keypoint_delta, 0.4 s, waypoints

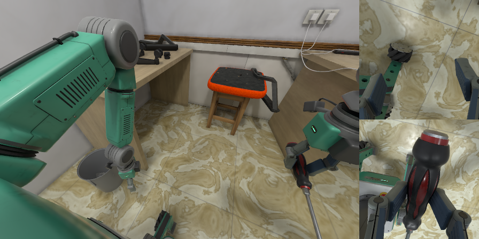R 285 268 145, 0 100 0, 92 0 -40, 30. L -216 588 253, 0 100 0, -15 0 99, 81. Base. Head 23 40. Camera 1024, 0 65 76, 100 0 0

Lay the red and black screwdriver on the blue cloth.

R500500500527499489473499512 L500500500500500500500500500 B522486456
